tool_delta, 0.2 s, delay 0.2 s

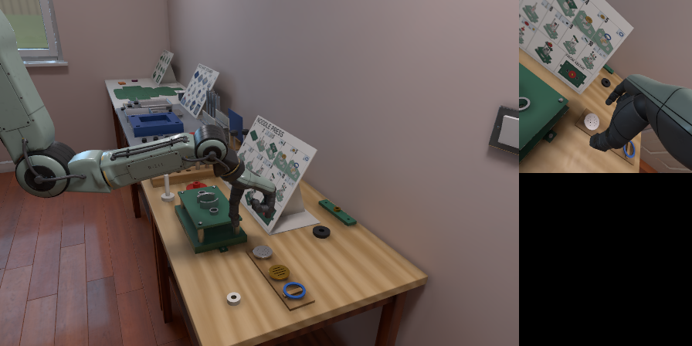R -6 502 846, -1 100 1, 87 0 50, 52, tips 20 8 149, 19 105 150, 8 52 89, -13 48 80. Base. Camera 1397, 1 40 91, 100 -3 0

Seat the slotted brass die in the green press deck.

R418516540500499535499t500500500i500500500m500500500r500500500 B500500500
